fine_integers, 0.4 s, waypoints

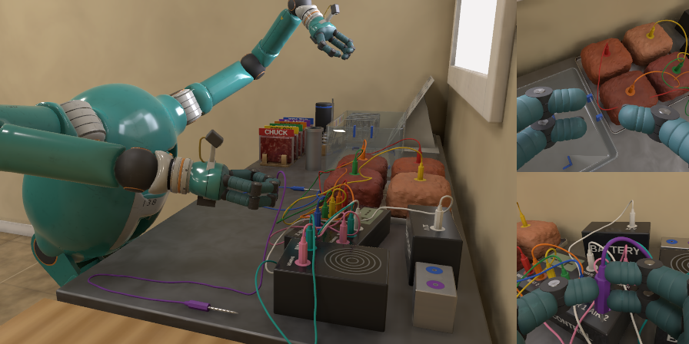R 598 -328 135, 92 37 -15, 37 -93 -4, 3, tips 0 -11 129, 12 9 131, -12 10 130. L 596 293 349, 66 -35 -66, -48 -88 0, 22, tips 0 20 130, 12 -20 131, -12 -19 130. Base. Camera 803 -980 346, -34 91 -26, 94 34 -1
59752,-32829,13531,-21681,-3716,-18405,330,0,-1110,12872,1151,906,13050,-1152,954,13013,59579,29298,34865,26142,-6646,11784,2230,0,2008,12959,1152,-1954,13098,-1152,-1910,13006,0,0,0

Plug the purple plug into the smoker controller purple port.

64547,-30633,11101,-21788,-3106,-20887,0,0,750,11454,1152,-672,12001,-1152,-714,12030,59600,29317,34845,26137,-6645,11782,2207,0,1989,12951,1151,-1996,13023,-1151,-1903,13014,-1,-22,-1
